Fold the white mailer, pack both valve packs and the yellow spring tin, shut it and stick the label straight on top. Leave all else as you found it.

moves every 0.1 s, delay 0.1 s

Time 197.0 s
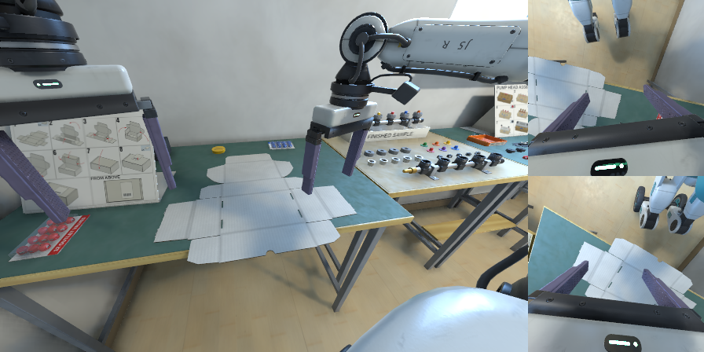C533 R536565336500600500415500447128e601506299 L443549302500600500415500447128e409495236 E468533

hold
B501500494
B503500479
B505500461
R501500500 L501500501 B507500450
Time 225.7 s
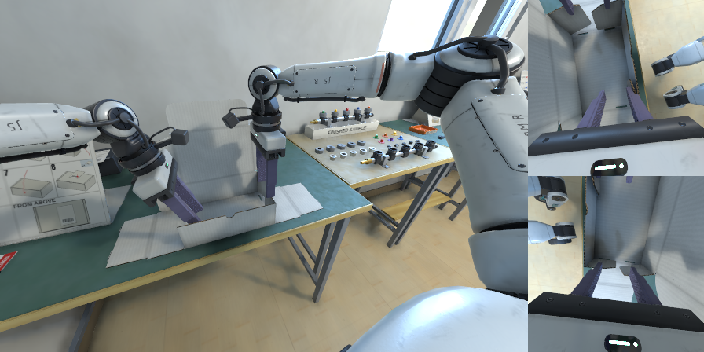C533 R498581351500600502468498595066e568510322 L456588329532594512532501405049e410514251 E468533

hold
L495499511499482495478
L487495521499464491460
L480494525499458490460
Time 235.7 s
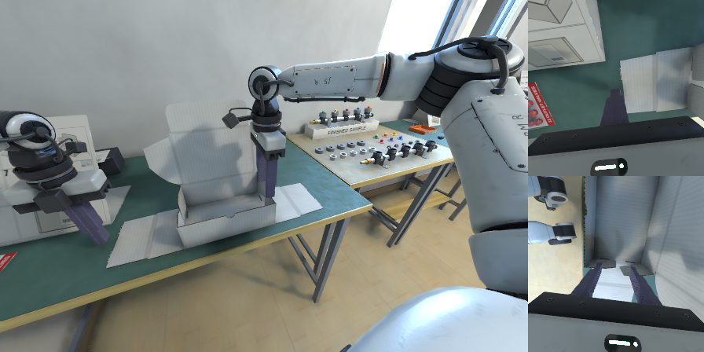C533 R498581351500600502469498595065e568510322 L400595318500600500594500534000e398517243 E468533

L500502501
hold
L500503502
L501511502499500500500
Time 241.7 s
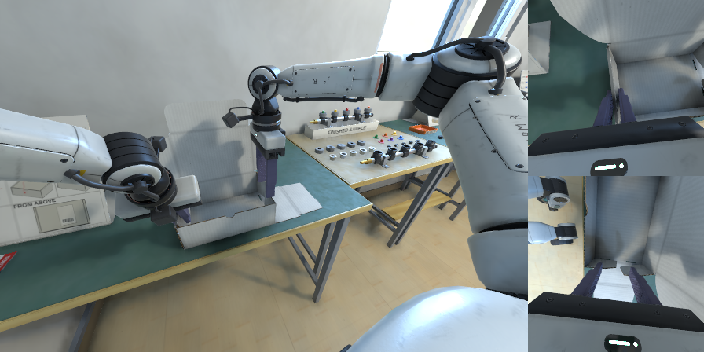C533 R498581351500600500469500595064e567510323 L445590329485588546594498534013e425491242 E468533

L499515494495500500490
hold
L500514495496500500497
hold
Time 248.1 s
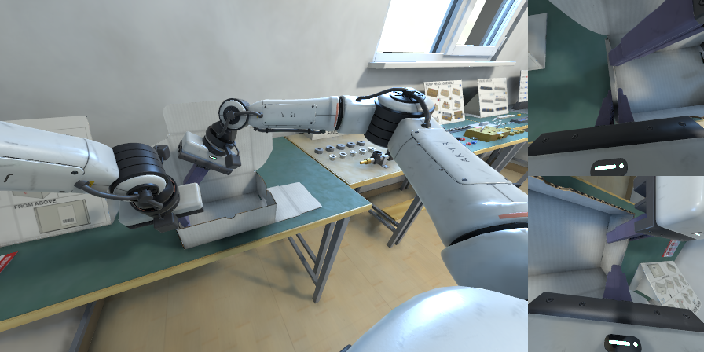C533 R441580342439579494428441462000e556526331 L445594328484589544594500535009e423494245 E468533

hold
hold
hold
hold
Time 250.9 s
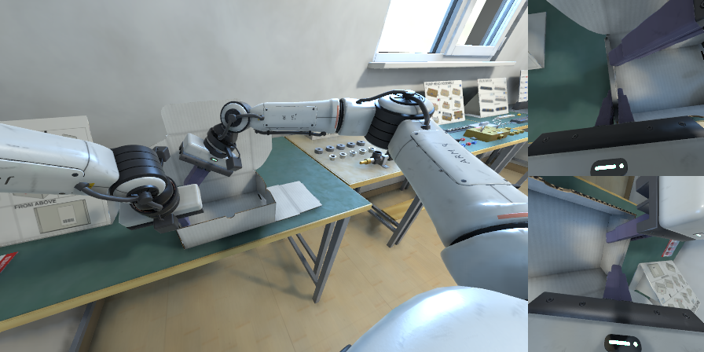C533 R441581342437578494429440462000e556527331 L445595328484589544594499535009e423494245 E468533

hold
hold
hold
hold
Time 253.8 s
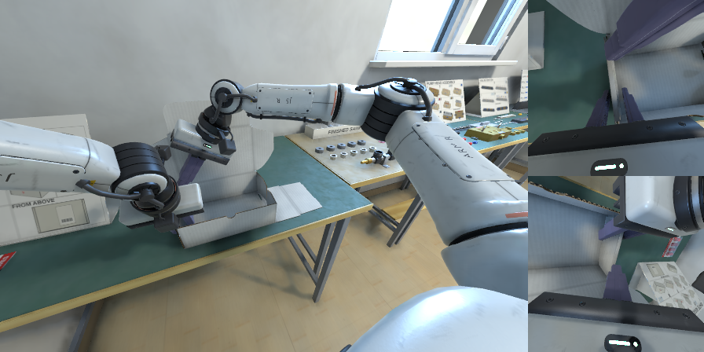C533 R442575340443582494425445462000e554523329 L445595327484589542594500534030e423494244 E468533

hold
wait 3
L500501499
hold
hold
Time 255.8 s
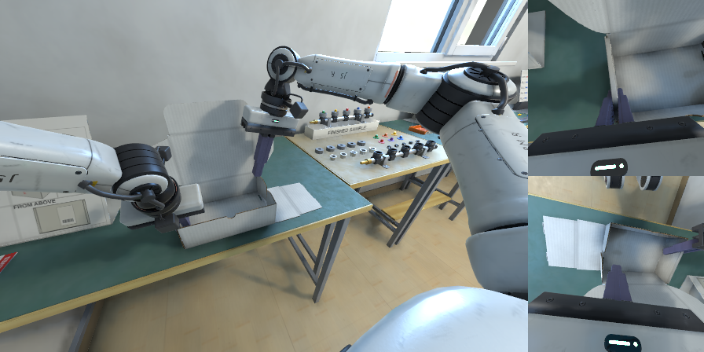C533 R497572357481598499409482464000e577518323 L445595327484589542594500535009e423495245 E468533

R548513515500500491500
R546516515501500493500
R544520515500501494500
R544521514500501495500
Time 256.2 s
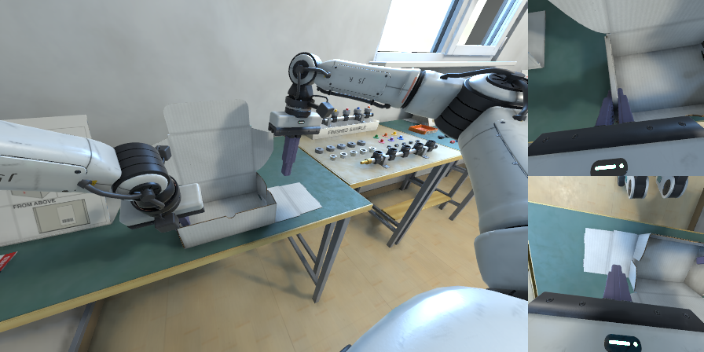C533 R519577363492600500407493465000e585522321 L445595327484589542594500535009e423494245 E468533

R544521514500500495500
R542522513500500495500
R533530511e514510494
R522535508501500498500
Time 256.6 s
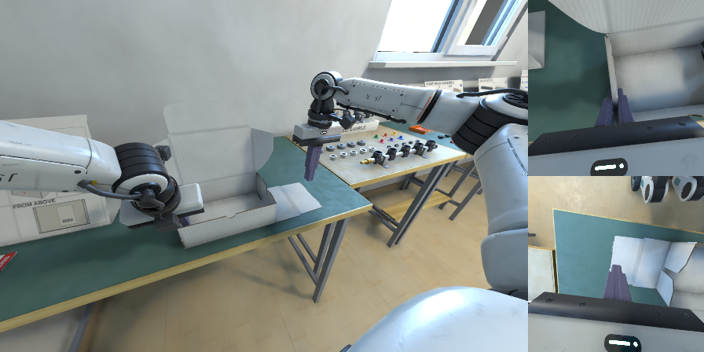C533 R537587369499600499406498465000e593528318 L445595327484589542594500535009e423494244 E468533

R510523505501500498500
R502508502
R500501501
hold
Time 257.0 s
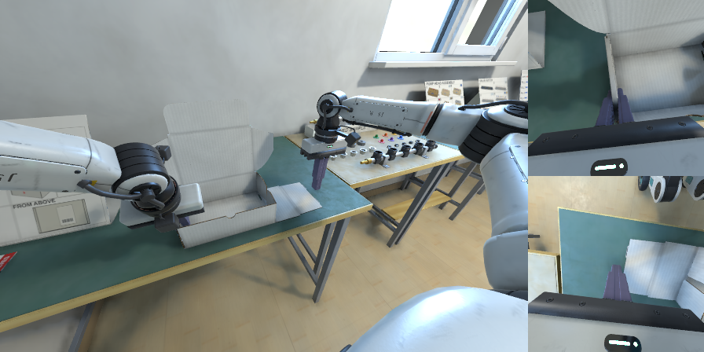C533 R542595370500600500406501465000e595530317 L445595327484589542594500535009e424494245 E468533

R499502501
R497511500
R495519499
R494514498499500501500
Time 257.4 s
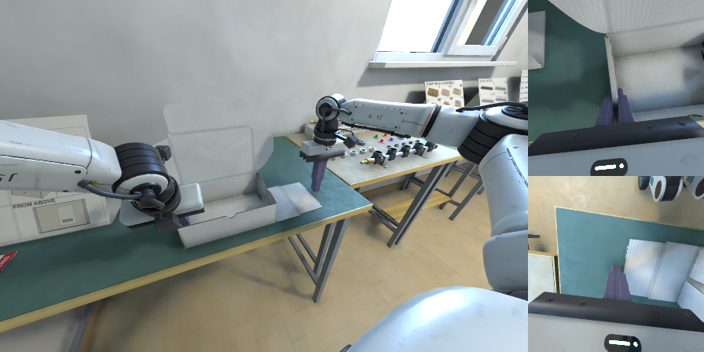C533 R541599370501600500406501465000e594531318 L445595327484589542594500535009e423494244 E468533

R493505498
R493502498
R492502498
R494499499
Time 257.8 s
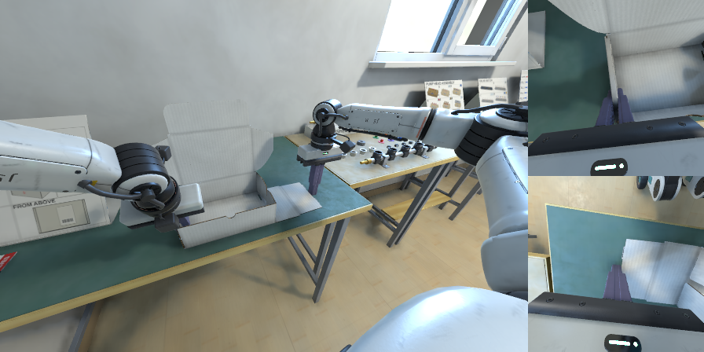C533 R539600369500600500406500465000e594531318 L445595327484589542594500535009e423494245 E468533

R495496499
R494489499
R493483498
R491481497
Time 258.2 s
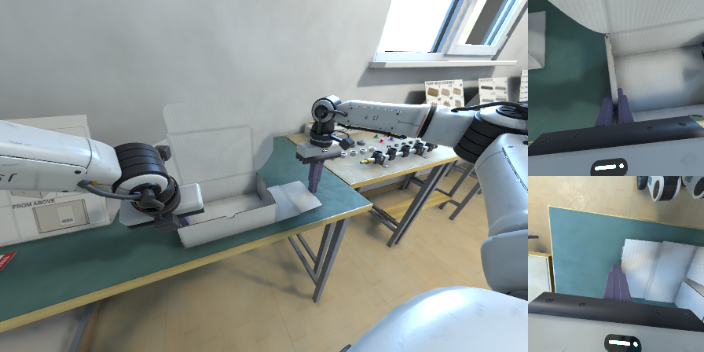C533 R538596369501600500406501466000e593530318 L445595327484589542594501535009e423494244 E468533

R489482497
R487484496
R486485496
R484487495
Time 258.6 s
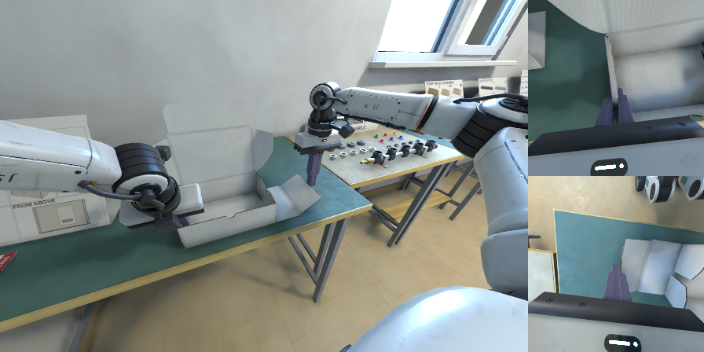C533 R535588367501600500406501466000e591527319 L445595327484589542594501535009e423494244 E468533

R483490494499499502500
R484497495498499508500
R485504495496499515500
R487509495495499518500
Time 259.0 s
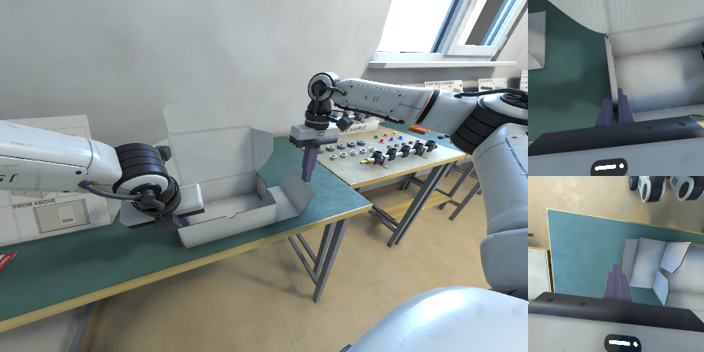C533 R529585365490599498407490465000e592528319 L445595327484589542594500535009e424494245 E468533

R487507496496499518500
R487507496496499517500
R488507497496499517500
R488507497497499518500
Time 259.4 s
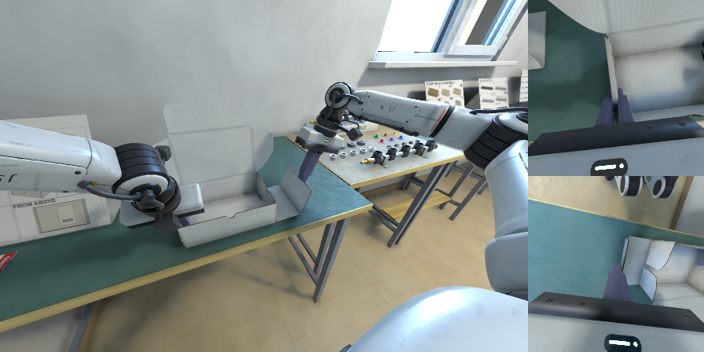C533 R524588363465593492413464465000e599534315 L445595327484589542594500535009e424494244 E468533

R488505497498499517540
R489495497502499511540
R490485497506500505540
R485483495506500503540e504494495
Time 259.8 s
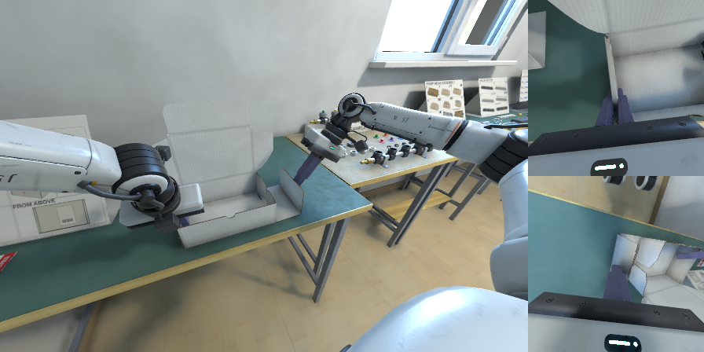C533 R520585362449586494421451463010e604538311 L445595327484589542594501535009e424494244 E468533

R479486493504500502540e499493500
R476489492503500501528
R475493491502500500508
R474495491
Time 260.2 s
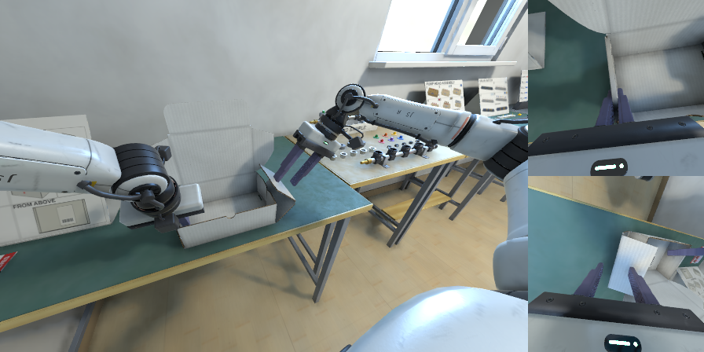C533 R510580358447585499422451460060e603535312 L445595327484589543594500534009e424494244 E468533

R474497491500499500493
R474501491
R476506491500500500496
R481512491501500499500
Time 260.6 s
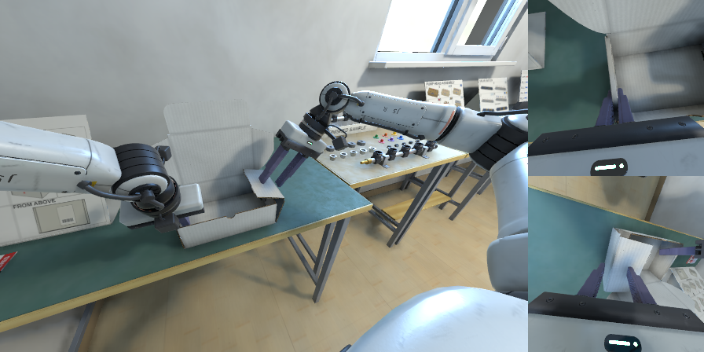C533 R499579354447585500422451460049e598532315 L445595327484589543594500534009e424494244 E468533

R487518491503501497494
R495520492507502494500
R502519493511503491491e499493499
R505515496513504489500
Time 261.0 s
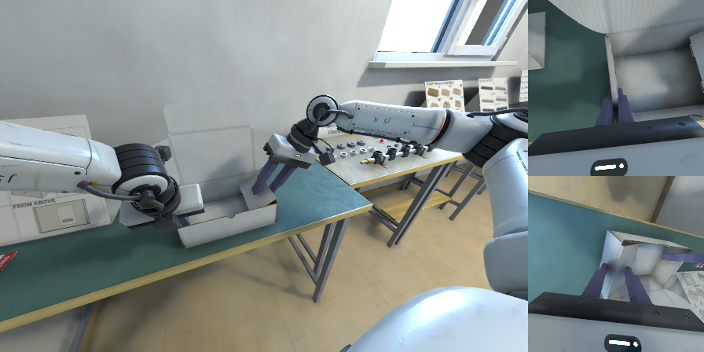C533 R496586350454588511418462458035e597531316 L445595327484589543594501534009e423494244 E468533

R506515495513505488490
R507512497513506488500
R507512495511505487500
R509513496510506486500
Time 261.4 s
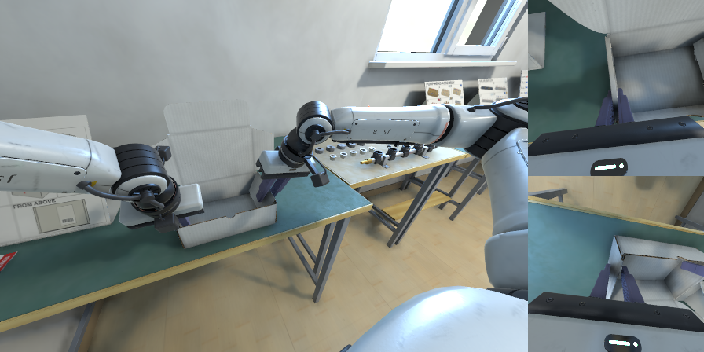C533 R498589348471590532410485459026e592526318 L445595327484589543594500534009e424494245 E468533

R510511499510507488491
R508509500506505492500
R505508501501502496491
R505508502
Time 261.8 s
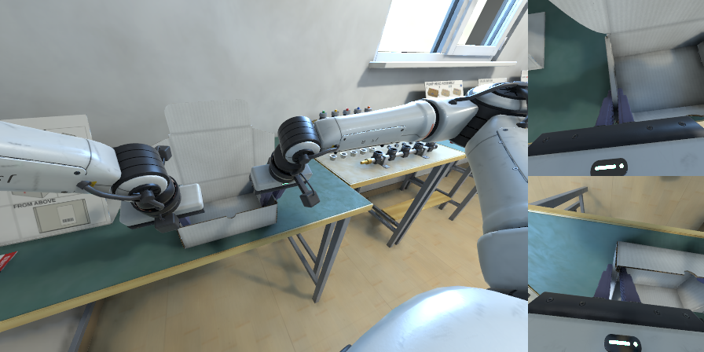C533 R500592348483589543406499465011e586523321 L445595327484589543594500534009e424494245 E468533

R503508501499500499496
hold
hold
hold
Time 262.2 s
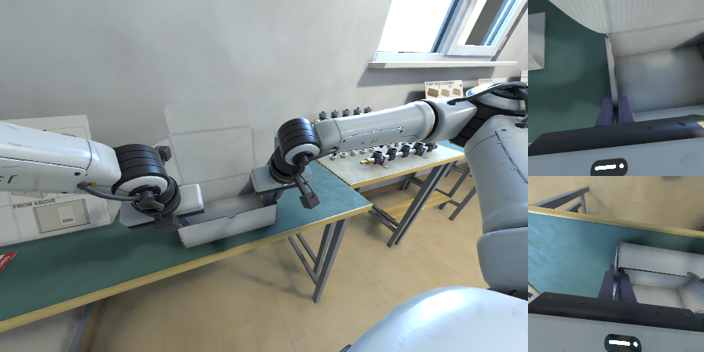C533 R500592348483588544406499465009e586523321 L445595327484589543594500534009e424494245 E468533

hold
R502508501498499499500
hold
hold
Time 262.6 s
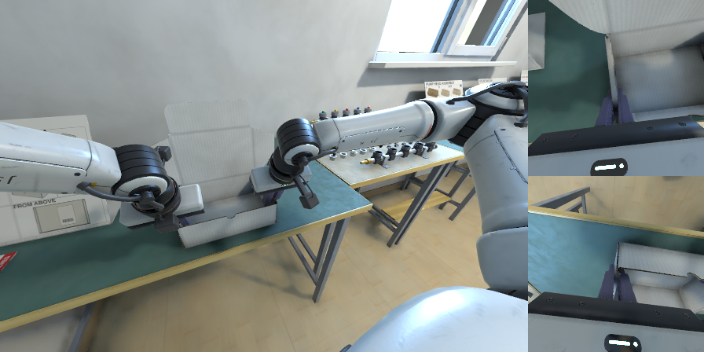C533 R500592348484588544406500465009e586523321 L445595327484589543594500534009e424494245 E468533

hold
hold
hold
L500501501500500500500
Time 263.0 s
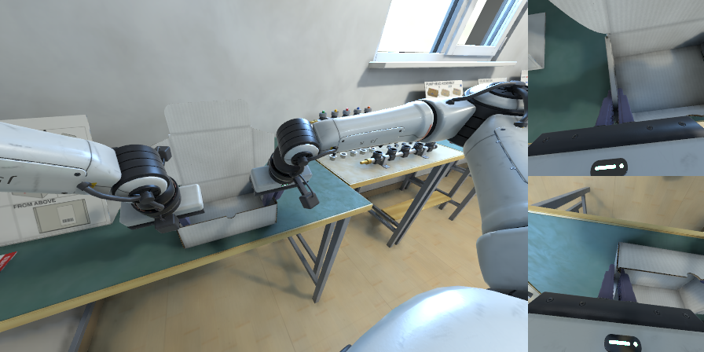C533 R500592348484588544406500465009e585523321 L445595327484589543594500534009e424494245 E468533

hold
hold
hold
L500501502500500500531
hold
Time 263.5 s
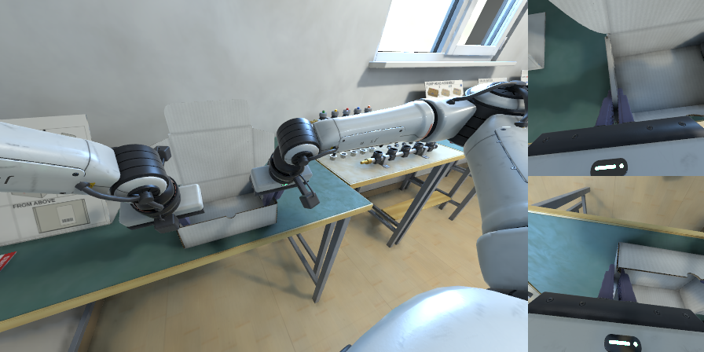C533 R500592348484588544406500465009e586523321 L445595327484589543594500534009e424494244 E468533

hold
hold
hold
hold
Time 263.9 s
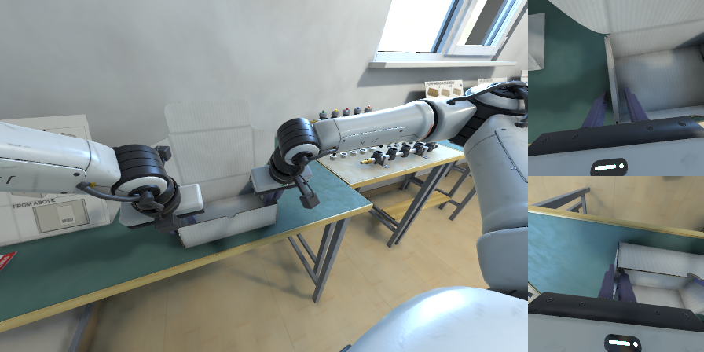C533 R500592348484588544406500465008e586523321 L445595327484589543594500534040e424494244 E468533

L500494500499499500500
L499477499
L499461500
L500452500499500499500
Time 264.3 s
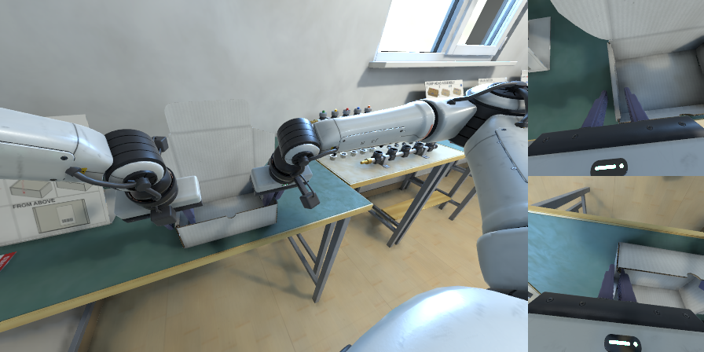C533 R500592348484588544406500465009e586523321 L445585327484589543594500535040e422491241 E468533

R501507501 L503452503499501498490
L510459509501502495500
L521473516502504490480
L533490523503507484500
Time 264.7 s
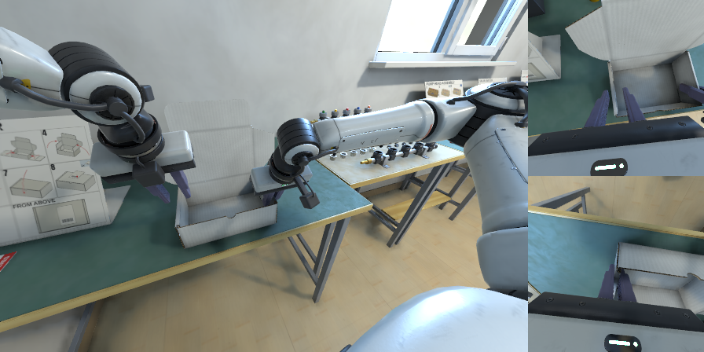C533 R500592348484588544406500465009e586523321 L450567330493589544595492531020e418490237 E468533

L541502528504509480490
L544506531505510478500
L544506531505509479491
L543507529504508481500
